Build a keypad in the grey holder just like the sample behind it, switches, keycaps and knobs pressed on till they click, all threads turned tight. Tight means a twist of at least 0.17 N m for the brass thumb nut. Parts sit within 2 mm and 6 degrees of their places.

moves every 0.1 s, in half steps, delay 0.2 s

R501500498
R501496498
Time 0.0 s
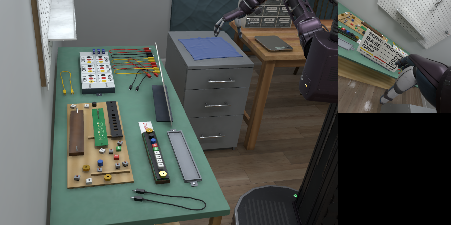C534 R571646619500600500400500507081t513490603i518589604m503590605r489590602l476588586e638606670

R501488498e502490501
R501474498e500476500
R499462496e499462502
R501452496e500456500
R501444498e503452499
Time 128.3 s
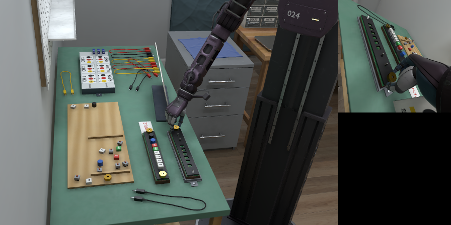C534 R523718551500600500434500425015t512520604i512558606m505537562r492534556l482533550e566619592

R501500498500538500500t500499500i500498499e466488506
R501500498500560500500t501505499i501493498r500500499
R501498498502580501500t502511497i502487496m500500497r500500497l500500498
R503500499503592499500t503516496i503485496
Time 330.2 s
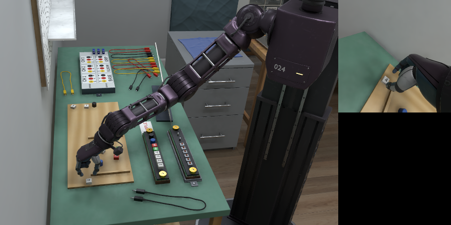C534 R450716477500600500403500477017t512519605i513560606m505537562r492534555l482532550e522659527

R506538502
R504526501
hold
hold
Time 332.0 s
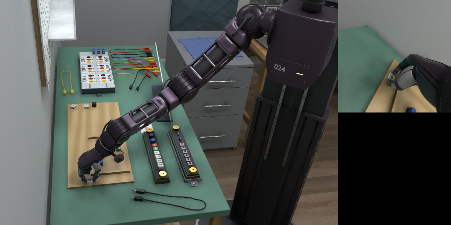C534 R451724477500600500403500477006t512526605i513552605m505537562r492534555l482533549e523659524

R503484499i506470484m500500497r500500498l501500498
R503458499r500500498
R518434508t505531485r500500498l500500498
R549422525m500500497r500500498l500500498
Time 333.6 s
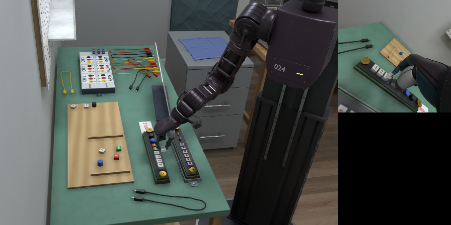C534 R513708507500600499402500478005t513527604i513551606m505538552r492535547l482535543e563674572

R566524530e567476533
R534532513e535486516
R510528501e512496502
Re503500499
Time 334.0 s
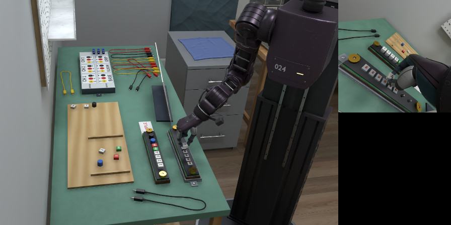C534 R530711516500600499402500478005t513527604i513551606m505538552r492535547l482535543e582669581

R501504498
hold
hold
hold
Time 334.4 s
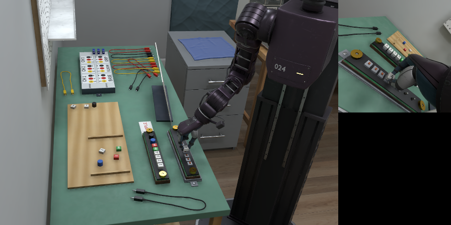C534 R530714516500600500402500478005t513527604i513551606m505538552r492535547l482535543e584669582

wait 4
R499500496
hold
hold
hold
R499504497502504501500
R499506497502508501500
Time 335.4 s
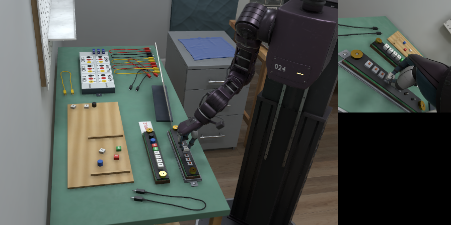C534 R530714515500600500402500478005t513527604i513551606m505538552r492535547l482535543e584669581

R501508498500506500500
R501508498
R500508500
R501508498t506531485r499501499
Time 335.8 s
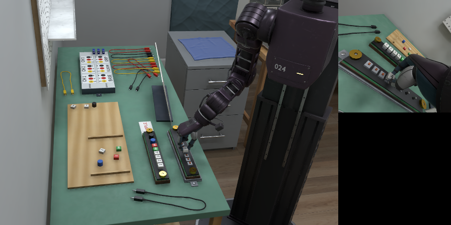C534 R530715515500600500402500482005t513527604i513551606m505538552r492535547l482535543e585670580

hold
hold
hold
R499508497
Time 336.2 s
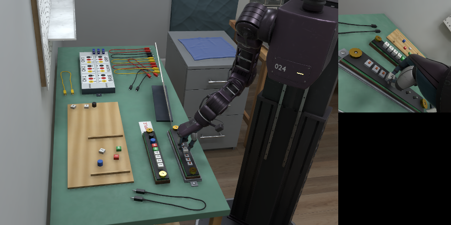C534 R530716516500600500402500482005t513527604i513551605m505538552r491536547l482535543e585670580

R499512497
R501516498e492500504
R499518496e485498506
Re488498504
hold
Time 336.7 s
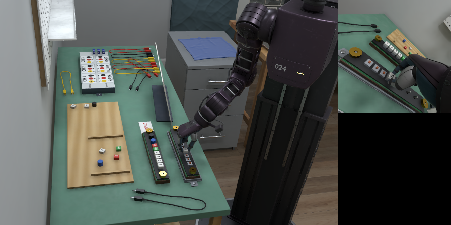C534 R530717516500600500402500482005t513527604i513551605m505538552r491536547l482535543e585670580

R501504498e492500506
R501496498e487498508
Re489498507
hold
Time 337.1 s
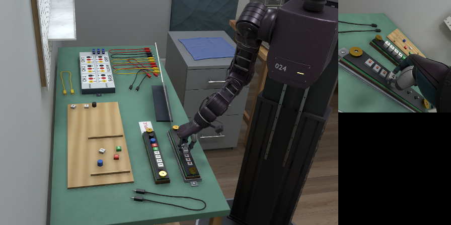C534 R530717516500600500402500482005t513527604i513551605m505538552r491536547l482535543e583669581

hold
Rt504525490i504477490
Rt501509498i501492498
Rt500499500i500501500
Rt500497500i500503500
Rt500495500i500505500
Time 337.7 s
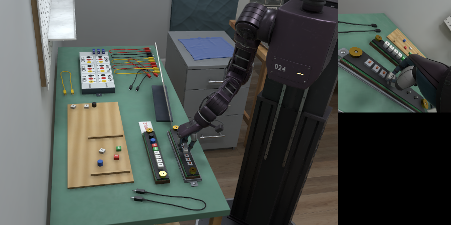C534 R530717516500600500402500482006t514526605i513551605m505538552r491536547l482535543e581669582

Rt500491499i500509499m500499504r500499504l500500502
Rt500493500i500507500m500499503r500499503l500499503
Rt500497500i500504500m500499507r500498506l501498505
R501498498m500499506r500500503l500499503
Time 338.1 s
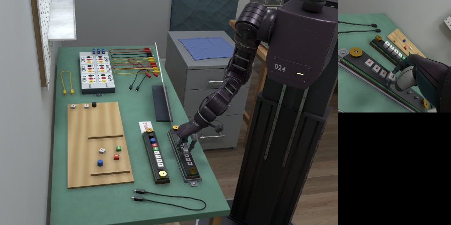C534 R530717515500600500402500482014t513521605i513557605m505538553r491536547l482535543e581669582

R501490498m500500506r500500503
R499482497r500500502l500500501
R487480494l501500501
R478482491i499499500m500500501r500500502l501500501e488510485
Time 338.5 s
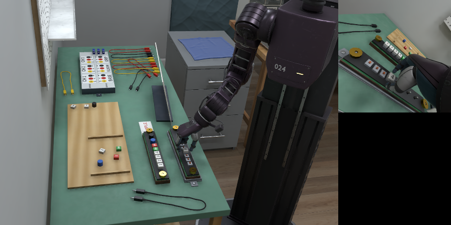C534 R530716515500600500402500482018t513518605i513561605m505536560r491535552l482533547e581669582

R476488490t499501500l500500501e489510484
R480494491r500500501l500500501
R489498494l500500501
R495502496
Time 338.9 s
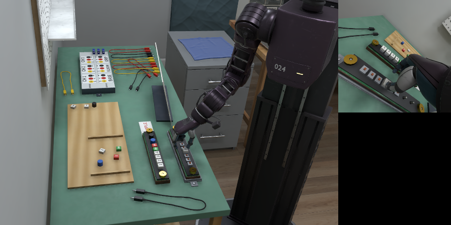C534 R527713514500600500402500482018t513518605i513561605m505537562r491534555l482533548e579670580

R501510498l501500501
R501518498
R503522499
R503528499t501500500
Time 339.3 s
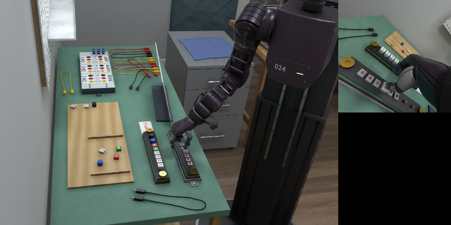C534 R525713514500600500402500482017t512519605i512560605m505536562r491534555l482533549e578671579

R500530500
R497526501
R491506501t502498501
R480484504e499502497
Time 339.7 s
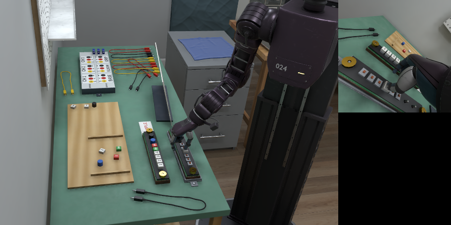C534 R525714513501600499402500481016t511520604i512560605m505536562r491534555l482533550e578671579

R445470507
R413466513
R389478516t500501500
R383490516e406484505
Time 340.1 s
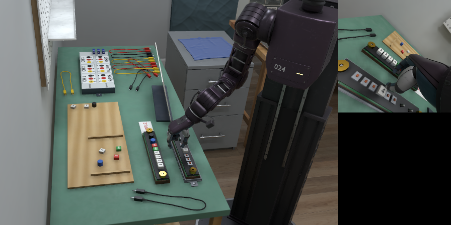C534 R520711514501600500402501482018t513518604i512560605m505536562r491534555l482533550e576672578

R381496515e404478504
R380498517e410476498
R383500516e422480489
R387502515e427480484
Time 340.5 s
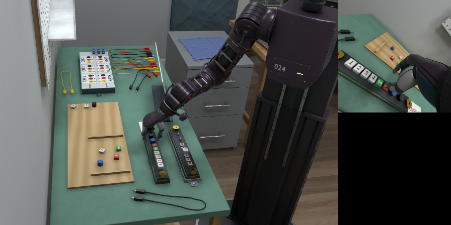C534 R496708517501600500402501482017t513518604i512560605m505536562r491534555l482533550e557669579

R408516512e445486482
R434532510
R467538504
R491532501
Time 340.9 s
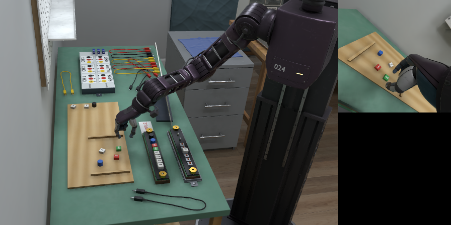C534 R474710520501600500402501482017t513519604i512560605m505536562r491534555l482533550e542665575

R503520499
hold
hold
R503500499
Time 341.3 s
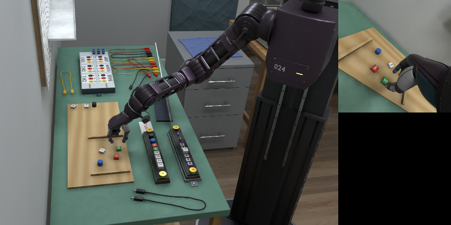C534 R469716521501600500402501482017t513519604i512560605m505536562r491534555l482533550e541666573

hold
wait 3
R504518499
R506536500
R504538499499500502500
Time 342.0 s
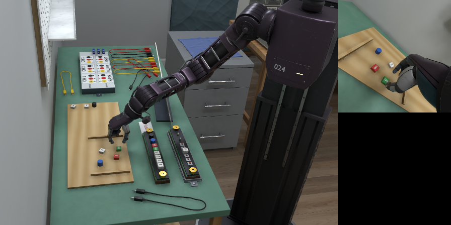C534 R469716521500600500402500482017t513519604i512560605m505536562r491534555l482533550e541666572

R503528499
R503514499
hold
hold
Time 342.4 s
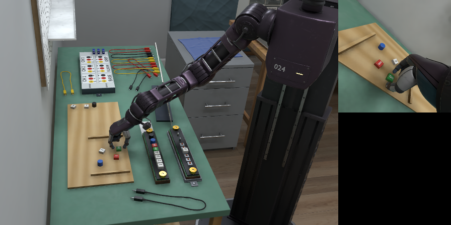C534 R470723521500600500402500482017t513519604i512560605m505536562r491534555l482533550e543668571

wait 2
Rt499505500i500494500
hold
Ri500494500
Rt500504500i501493500
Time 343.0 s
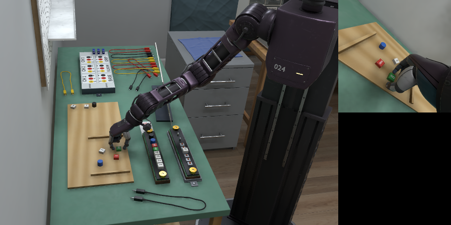C534 R470724521500600500402499482014t513521604i512558606m505536562r491534555l482533550e543668570

Rt500504500i501494500
Rt500504500i501493500
Rt501505499i501493498
Rt502516494i503481492m500500498r500500498l500500499
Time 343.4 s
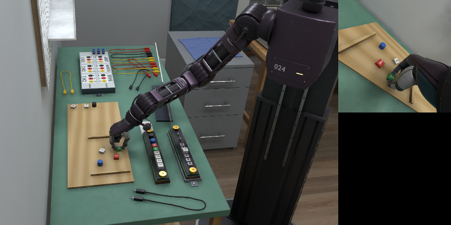C534 R470724521499600500402499482008t512525605i513553606m505537562r491534555l482533550e543668570

Rt503528488i505472485m500500497l500500498
Rt504532485i506470484r500500497
R501484498m500500497l501500498
R501460498m500500497r500500498l501500498
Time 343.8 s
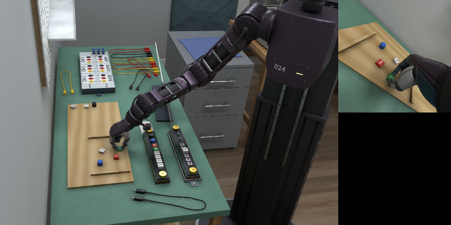C534 R470724521500600500402500482006t512525604i513549605m505537560r491534554l482533549e543668571

R520436498i506471484r500500498
R553422499t505531485m500500497r500500498l500500498
R590434496500498500500
R616466494m500500498r500500498l500500498e563502538
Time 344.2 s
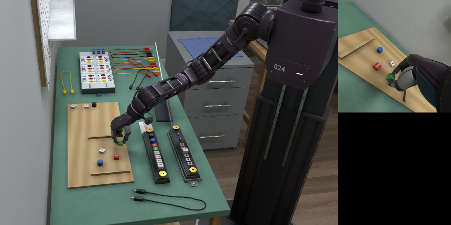C534 R473715521499600500402499482005t512526604i513550605m505537557r491534551l483533546e543667573

R630492495501496498500m500500498r500501498
R635502494
R637502495
R637502493501498498500m500501498r500501498l500501499
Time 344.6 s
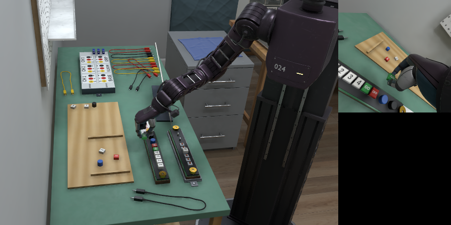C534 R495708521499600500402499480005t512526604i513550605m505537555r492534549l482533544e555667581

R624506495
R603514494500498500500e581490510
R573522495500498500500
R537530497
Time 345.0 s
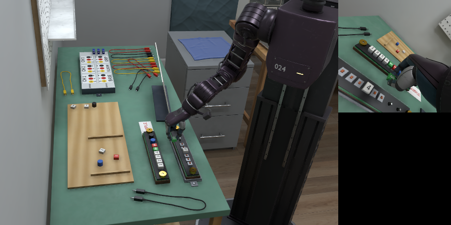C534 R522709521500600500402500479005t512526604i513550605m505538553r492535547l482534543e576667585

R511528497
hold
hold
hold
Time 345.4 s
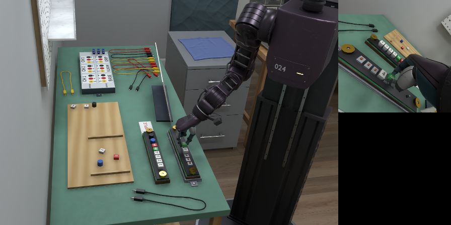C534 R529714520500600500402500478005t512526604i513550605m505538552r492536547l482534543e584666586

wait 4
R501504498500502500500
R500506500500506500500
R500508500e498502499
R501508498e488498504
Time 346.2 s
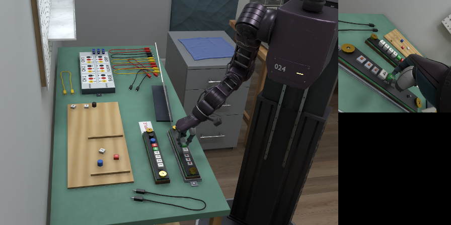C534 R529714520500600500402500479005t512526604i513550605m505538552r492536547l482534543e584666585

R501508498
R501506498
R501506498
hold
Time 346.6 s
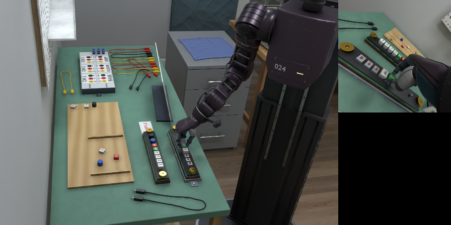C534 R529716521500600499402500481005t512526604i513550605m505538552r492536547l482534543e583666585

hold
R501508498
R501514498
R501516498
R499518497
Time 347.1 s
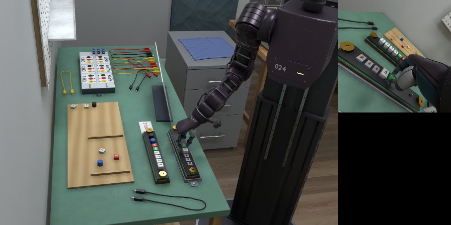C534 R529716521500600499402500481005t512526604i513550605m505538552r492536547l482534543e583666585

hold
hold
R501504498
R501496498
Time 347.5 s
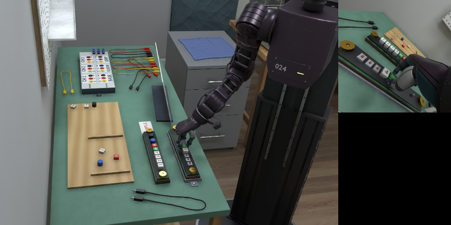C534 R529717521500600499402499481006t512526604i513549605m505538552r492536547l482534543e584667585

hold
R501498498
hold
hold
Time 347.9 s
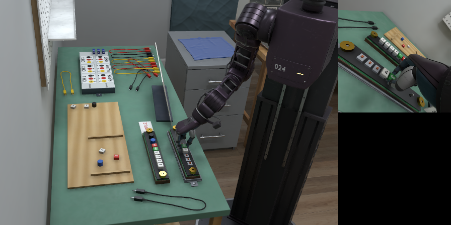C534 R529717521500600500402500481006t512526604i513550605m505538552r492536547l482534543e584667585

Rt504525490i504478490l500501500
Rt501509498i501492498
Rt500499500i500501500l500499500
Rt500497500i499503500l500499500
Rt500495499i500505499
Rt500493499i499509499m500499504r500500503l500500502
Ri500508500r500499503l501499503
Rt501498500i500505500m500499507r500499506l501499506
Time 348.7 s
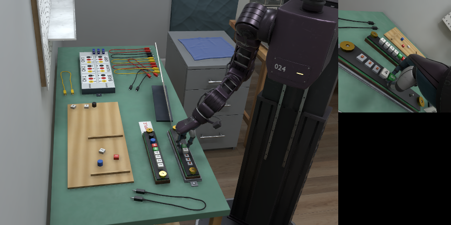C534 R529717521500600500402500481011t512522604i513553605m505538552r492536547l481534543e584667585

Rt500500501m500499506l501499504
R501492498m500500505
R499484497m500500503r500500502l500500501
R489480494t500501500l500500501
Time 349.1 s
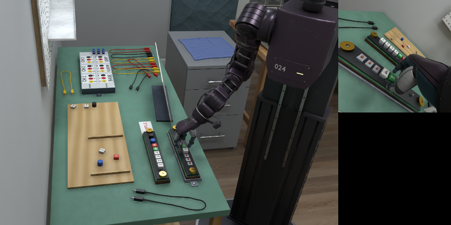C534 R529717521500600500402500481018t513518604i513560605m505536559r492534553l482533548e584667585

R480480491
R477486492r500500501l500500501
R481494494
R489500494r500499501
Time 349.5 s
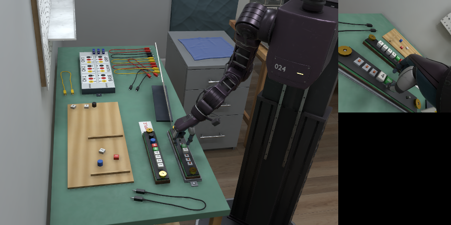C534 R527713520500600500402500481018t512518605i513560605m505536562r492534554l482532549e582667585

hold
R501508498
R501518498
R501524498
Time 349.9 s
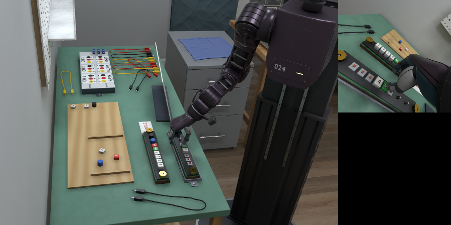C534 R524712519500600500402500481017t512519604i513561605m505536562r492534555l482532550e579668584

R503528499
R500528500
R498524499t502499501
R498502499e499500504
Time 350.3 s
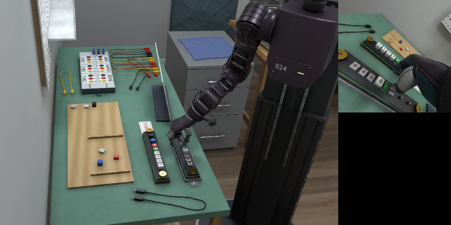C534 R524714519500600499402500481017t511519603i513561605m505536562r492533556l482532550e579668584

R492480499t503499502e492498506
R458468499501508503500e468506494
R423468498501514503500t500500501
R394482496502522501500t499500500
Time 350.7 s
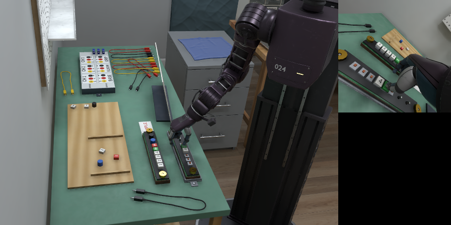C534 R523713519501600500402501481017t513518604i513561605m505536562r492533556l482532550e578668584

R377492495499526502500
R371496495499528502500e454540403
R373498496500528500500e470544374
R380500494500528500500e453528381
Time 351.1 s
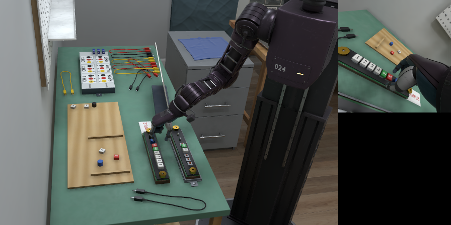C534 R504709518500600500400500494018t513518605i513561605m505536562r492533556l482532550e565672576

R378500493501528503500
R373500496501528503500
R375502496501528503500
R399514498501524503500
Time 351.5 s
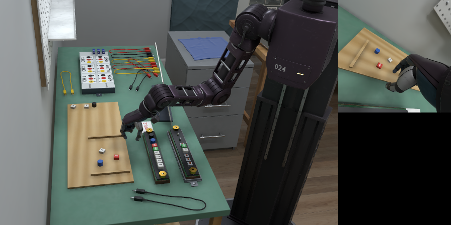C534 R478709517501600499401501514018t513518605i513561605m505536562r492533556l482532550e555677554

R429528498501518503500
R463534498501510503500
R488532498501504503500
R500520500
